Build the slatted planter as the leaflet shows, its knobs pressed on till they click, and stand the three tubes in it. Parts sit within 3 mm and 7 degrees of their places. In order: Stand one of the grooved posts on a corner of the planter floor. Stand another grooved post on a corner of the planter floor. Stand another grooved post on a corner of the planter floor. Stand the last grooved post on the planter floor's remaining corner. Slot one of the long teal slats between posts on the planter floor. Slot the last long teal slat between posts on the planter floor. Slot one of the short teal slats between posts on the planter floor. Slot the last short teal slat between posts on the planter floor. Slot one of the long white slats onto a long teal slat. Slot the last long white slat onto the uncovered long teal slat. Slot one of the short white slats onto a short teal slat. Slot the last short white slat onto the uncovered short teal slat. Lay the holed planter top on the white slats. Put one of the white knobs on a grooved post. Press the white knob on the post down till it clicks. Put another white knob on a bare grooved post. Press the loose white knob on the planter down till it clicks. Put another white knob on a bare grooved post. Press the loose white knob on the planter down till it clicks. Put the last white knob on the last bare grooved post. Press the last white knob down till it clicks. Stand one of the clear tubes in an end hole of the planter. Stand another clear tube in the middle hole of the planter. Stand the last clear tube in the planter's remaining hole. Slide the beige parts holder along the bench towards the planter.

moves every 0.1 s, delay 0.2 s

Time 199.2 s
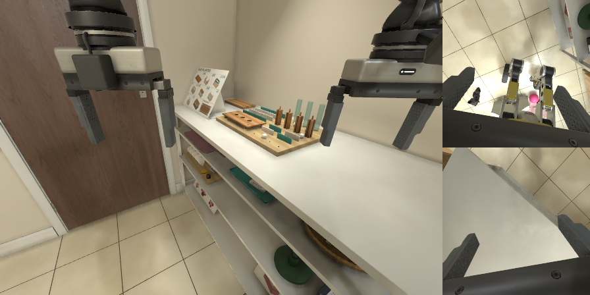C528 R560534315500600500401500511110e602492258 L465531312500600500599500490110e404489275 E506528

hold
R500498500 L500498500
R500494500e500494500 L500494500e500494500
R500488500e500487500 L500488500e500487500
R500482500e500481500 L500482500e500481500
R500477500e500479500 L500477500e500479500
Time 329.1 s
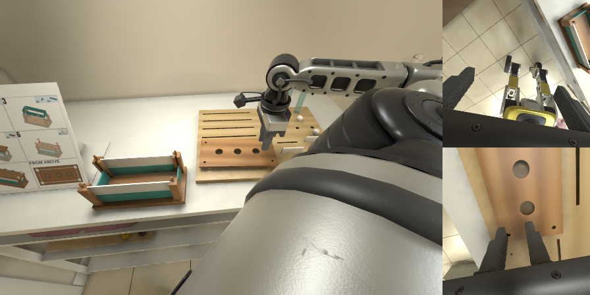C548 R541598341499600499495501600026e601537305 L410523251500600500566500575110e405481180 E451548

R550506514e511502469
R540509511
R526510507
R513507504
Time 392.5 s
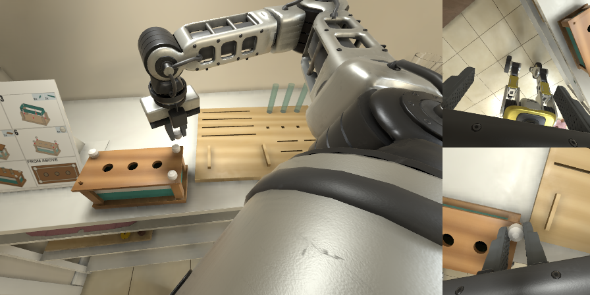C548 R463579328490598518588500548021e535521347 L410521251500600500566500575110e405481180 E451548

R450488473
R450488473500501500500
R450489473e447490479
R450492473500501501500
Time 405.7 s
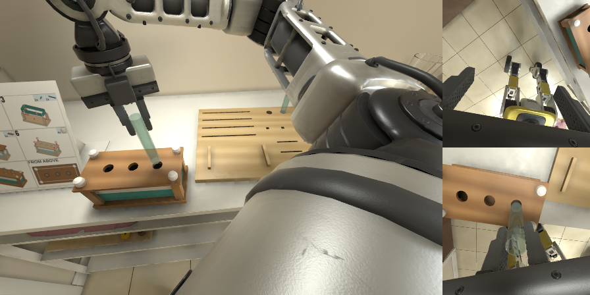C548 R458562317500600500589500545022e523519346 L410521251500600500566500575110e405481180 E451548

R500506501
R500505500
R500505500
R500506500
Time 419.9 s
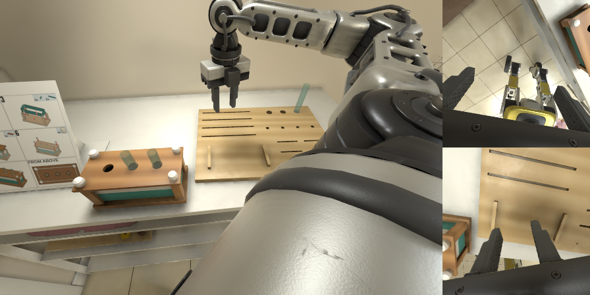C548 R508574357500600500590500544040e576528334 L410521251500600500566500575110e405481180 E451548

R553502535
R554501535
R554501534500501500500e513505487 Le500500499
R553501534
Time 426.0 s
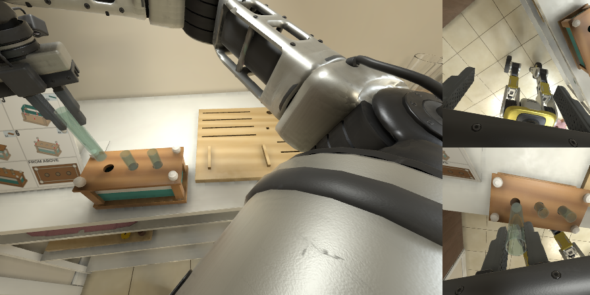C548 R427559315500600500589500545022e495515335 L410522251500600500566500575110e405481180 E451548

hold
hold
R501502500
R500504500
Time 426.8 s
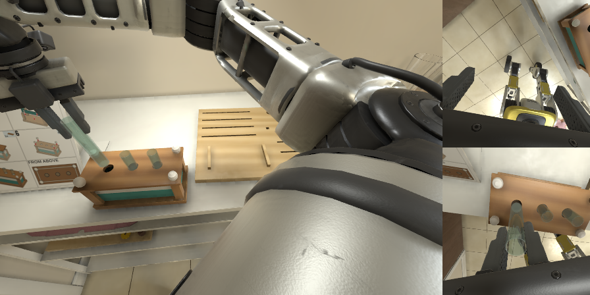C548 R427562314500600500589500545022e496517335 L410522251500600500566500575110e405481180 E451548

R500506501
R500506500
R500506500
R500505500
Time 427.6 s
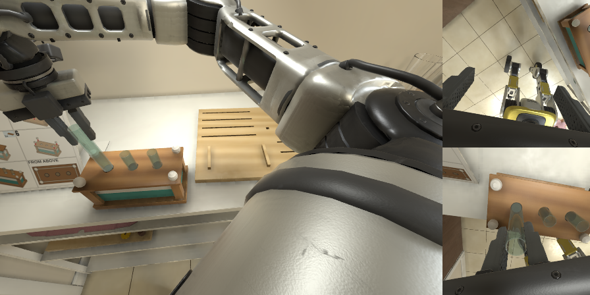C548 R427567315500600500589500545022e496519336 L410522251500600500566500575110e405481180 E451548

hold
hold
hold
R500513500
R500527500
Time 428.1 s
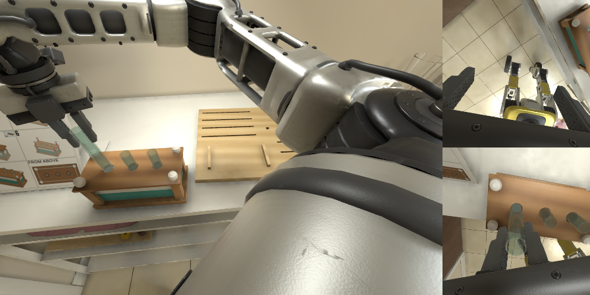C548 R427567315500600500589500545022e496520336 L410522251500600500566500575110e405481180 E451548

R500535500
R500534500
R500531500
R500525500
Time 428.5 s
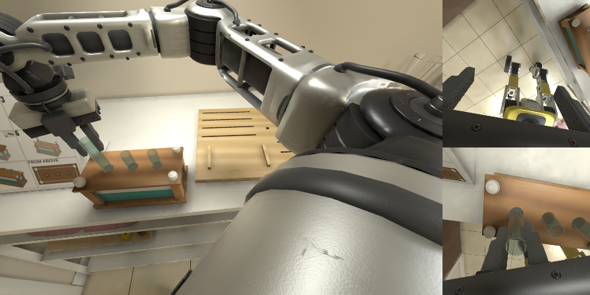C548 R427580315500600500589500545022e496526337 L410522251500600500566500575110e405481180 E451548

R500516500
R500507500500500500518
hold
hold
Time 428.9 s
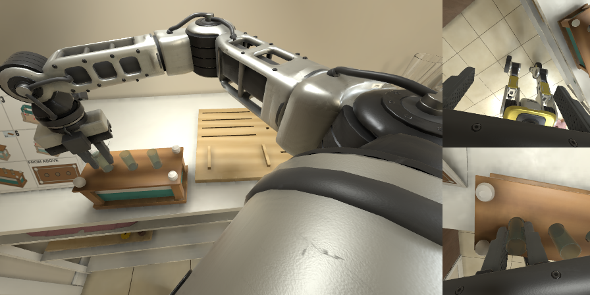C548 R427588315500600500589500545039e496530337 L410522251500600500566500575110e405481180 E451548

R500500500
R500497500
R500481500
R502463501
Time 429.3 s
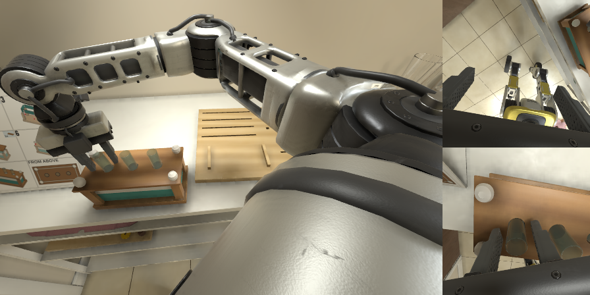C548 R427587315500600500589500545040e496529337 L410522251500600500566500575110e405481180 E451548

R512456504500501500500
R526461508500503500500
R540478514500505500500e538487517
R549496517500505500497
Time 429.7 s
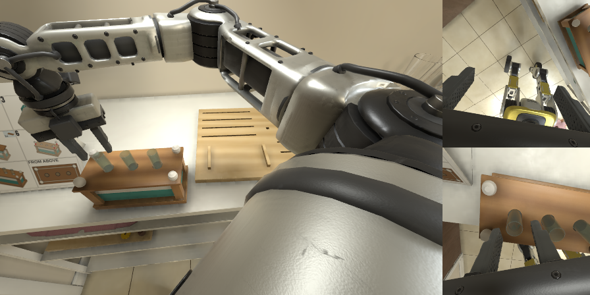C548 R433571316500600500590500543040e501522339 L410522251500600500566500575110e405481180 E451548

R552509517500506500500
R552514517499506499500
R552516517499506499500
R552516517500505499500
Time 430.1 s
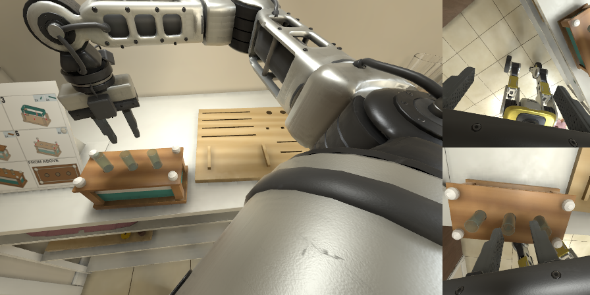C548 R454573323499600500594501535037e522523346 L410522251500600500566500575110e405481180 E451548

R552517517500505499500
R551516517500506500500
R551516517500506500500
R552516517500506499500
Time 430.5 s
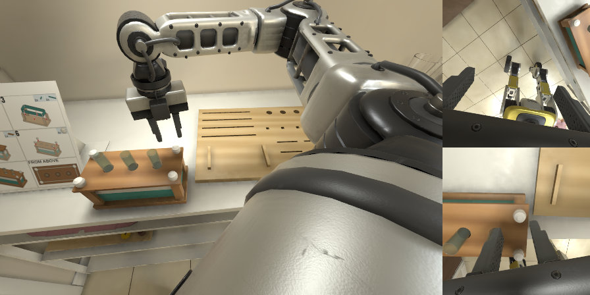C548 R476580330499600500596501527037e547527346 L410522251500600500566500575110e405481180 E451548

R552516517500506499500
R551515518500505499497
R551515518500505500497
R551515517500506500500
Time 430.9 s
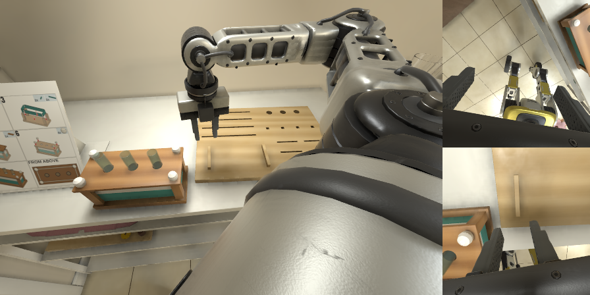C548 R495586336500600500598500520037e570530338 L410522251500600500566500575110e405481180 E451548

R552516516500506499500
R551515517500506499500e537501465 Le500501500
R551515517500506500500e533501465
R548515517500505500500e527499468
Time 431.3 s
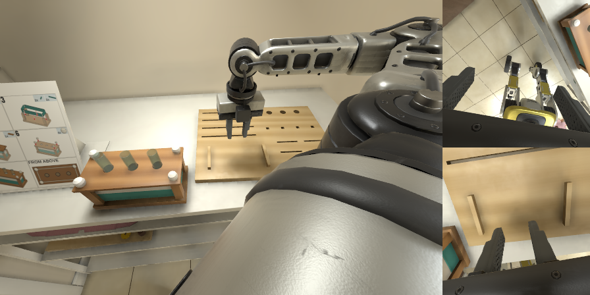C548 R520593344500600500599500511034e589529324 L410522251500600500566500575110e405481180 E451548

R538515513500504499500e517498478
R524514508e509499488
R512509504501501500500e504500494
hold
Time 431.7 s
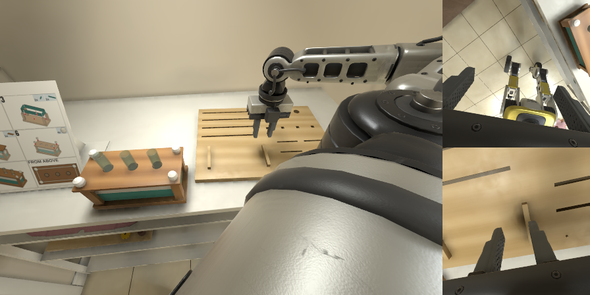C548 R536599350500600499600500505034e597529314 L410521251500600500566500575110e405481180 E451548

hold
hold
hold
hold
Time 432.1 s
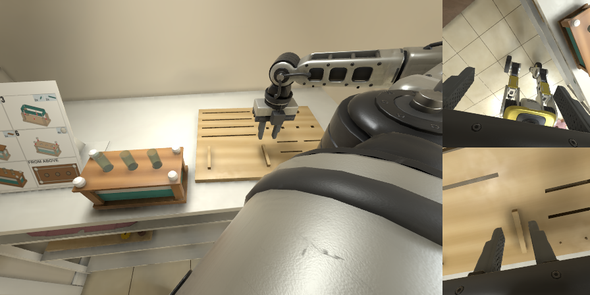C548 R537600350500600500600500505034e597529313 L410521251500600500566500575110e405481180 E451548

R499515500500500500494
R499530500
R500533500
R500527500
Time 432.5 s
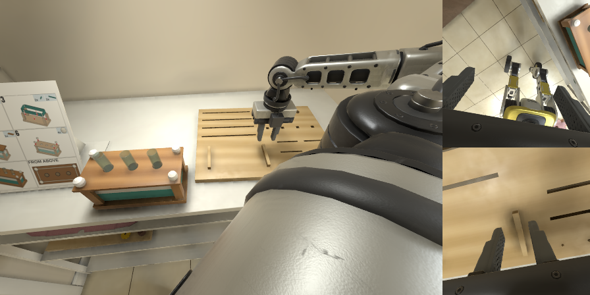C548 R537606350500600500600500505028e596529315 L410521251500600500566500575110e405481180 E451548

R500516500
R500506500
hold
hold
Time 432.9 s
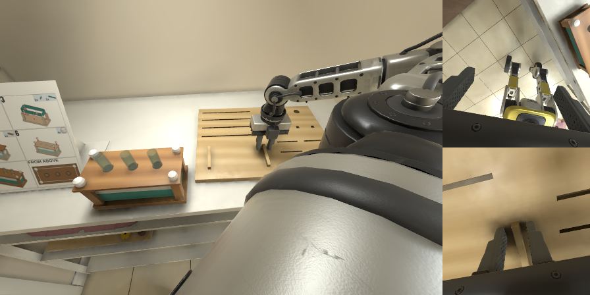C548 R537614350500600500600500505028e594529317 L410521251500600500566500575110e405481180 E451548

R500500500500500500472
hold
hold
hold
R499500506
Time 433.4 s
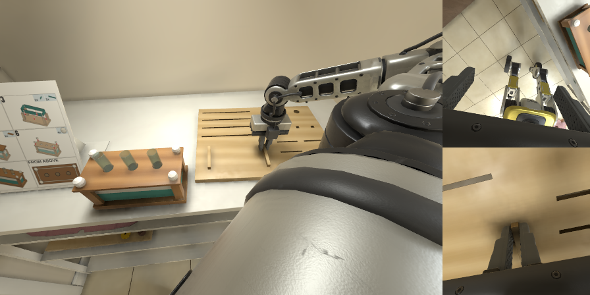C548 R537614350500600500600500504010e594529317 L410521251500600500566500575110e405481180 E451548

R498500517
R497500528500500500500
R497500534
R497499534
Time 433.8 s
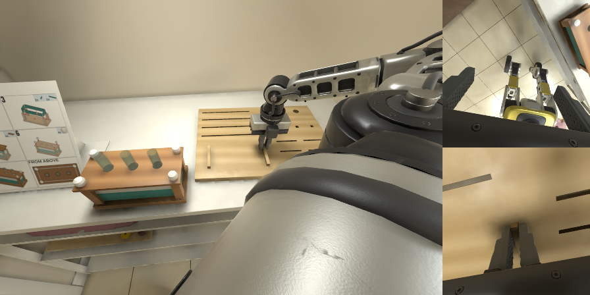C548 R537614354500600499600500504010e592529321 L410521251500600500566500575110e405481181 E451548

R497499533
R493499532
R487499529
R480498523
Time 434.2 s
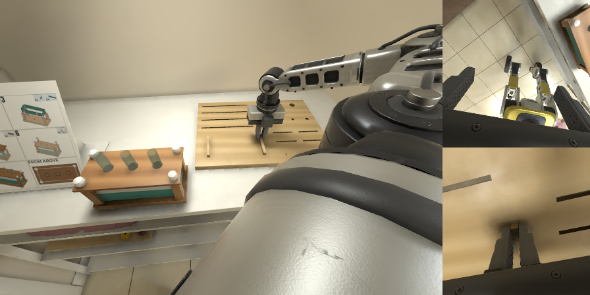C548 R536614366500600498600500504010e586530326 L410521251500600500566500575110e405481181 E451548

R473498516
R469498508
R467498502501498500500
R467497498
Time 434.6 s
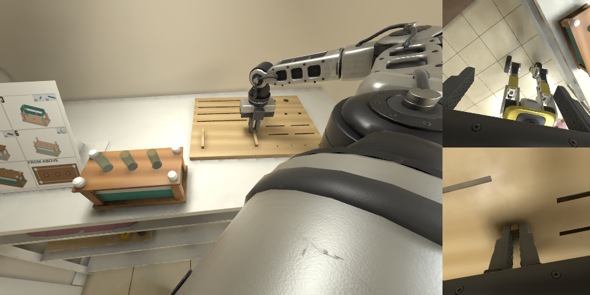C548 R526614373500600499600500503010e578531333 L410521251500600500566500575110e405481180 E451548

R466497497
R467498497501497500500
R467498497e479500512
R467497496500497500500e477497512
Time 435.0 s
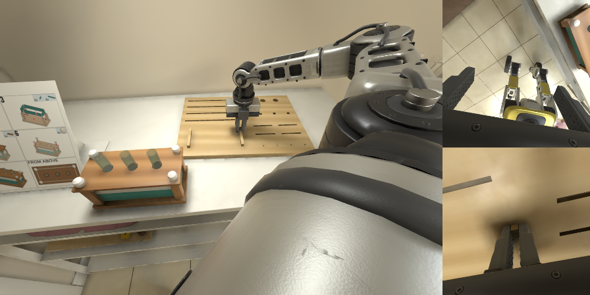C548 R515614373500600499600500503010e571533337 L410521251500600500566500575110e405481180 E451548

R467497496
R467498497
R467498497
R467498497
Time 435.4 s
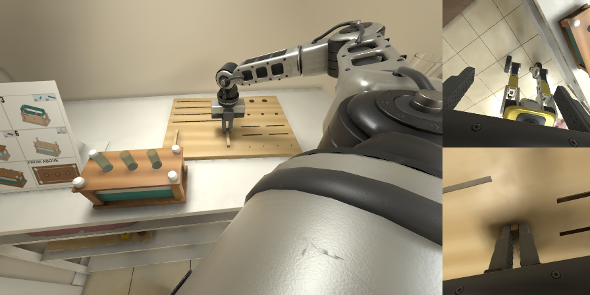C548 R501614371500600499600500504010e561532342 L410521251500600500566500575110e405481180 E451548

R467498496500497500500
R467498496
R467498496
R467498497501497500500
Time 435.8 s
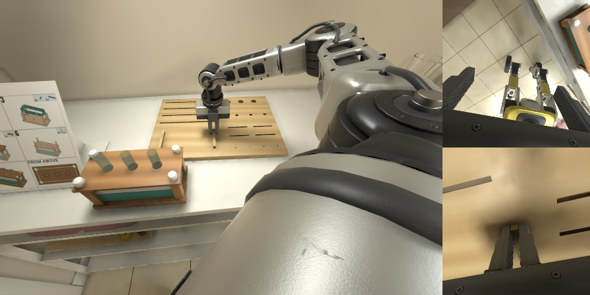C548 R490614370500600499600500505010e551533345 L410521251500600500566500575110e405481180 E451548

R467498497
R467498496
R468498496
R469498496500497500500
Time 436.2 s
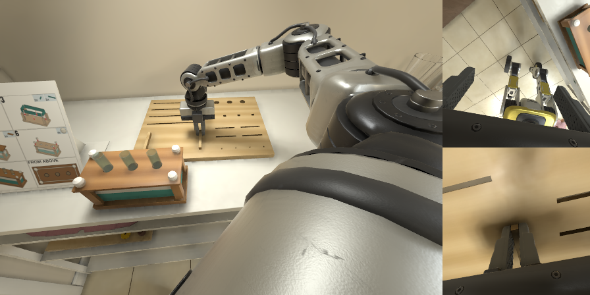C548 R476614369500600500600500506010e540535347 L410521251500600500566500575110e405481180 E451548

R471498497
R477498497
hold
hold
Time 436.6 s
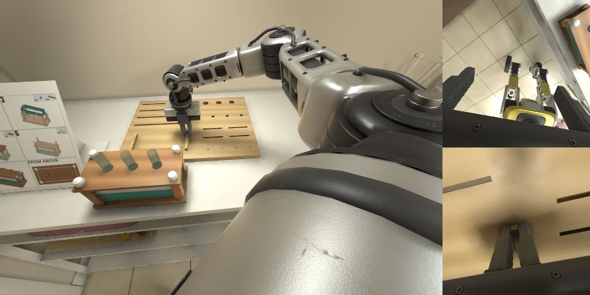C548 R466614368500600499600500506010e530536347 L410521251500600500566500575110e405481180 E451548

hold
R499498500501498500520
hold
R499498500
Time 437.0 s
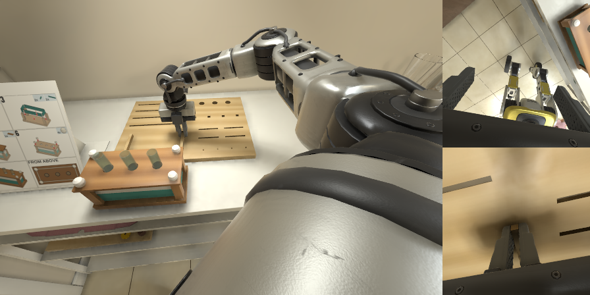C548 R464614368500600500600500508029e529536347 L410521251500600500566500575110e405481180 E451548

hold
R502498500500500500504
R505484499
R509469498500500500510
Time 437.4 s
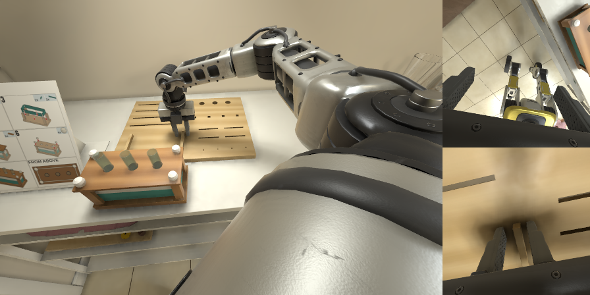C548 R464613368500600500600500509034e530536347 L410522251500600500566500575110e405481180 E451548

R516461495
R523459493500500500510
R527459492
R528459491499500499511e531485496
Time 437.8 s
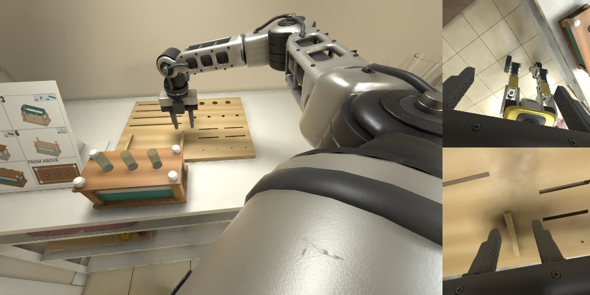C548 R471598366500600500600500509054e539529347 L410522251500600500566500575110e405481180 E451548

R528459491e531485494
R528460491499500499510
R527461491
R526463492500500500505
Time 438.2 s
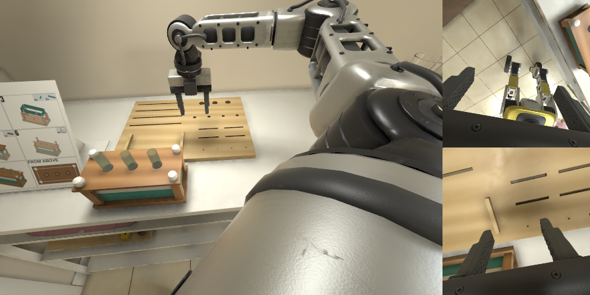C548 R484578362500600500600500509075e553523345 L410521251500600500566500575110e405481180 E451548

R521470493
R515478495
R508489497
R502496499
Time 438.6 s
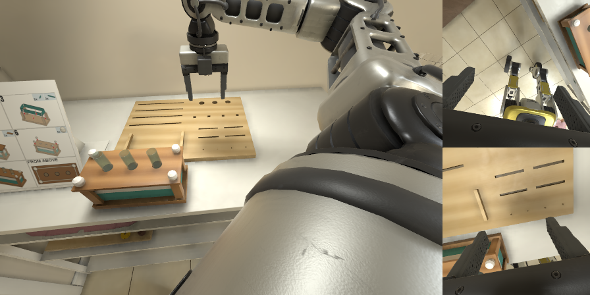C548 R491567359500600500600500509080e561522342 L410521251500600500566500575110e405481181 E451548

hold
hold
hold
hold
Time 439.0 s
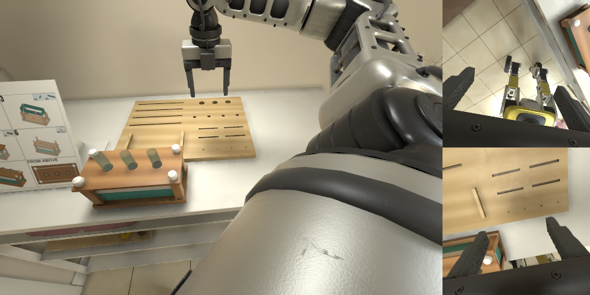C548 R492566359500600500600500509080e561522342 L410521251500600500566500575110e405481180 E451548

hold
hold
hold
hold
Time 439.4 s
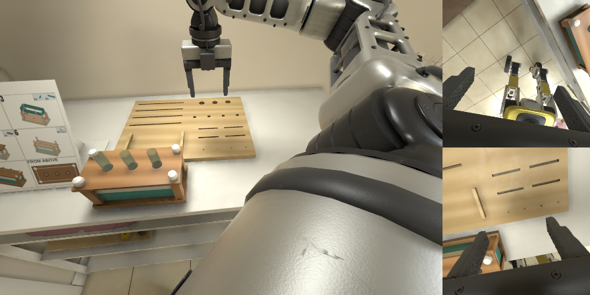C548 R492566359500600500600500509080e561522342 L410521251500600500566500575110e405481180 E451548

hold
hold
hold
hold
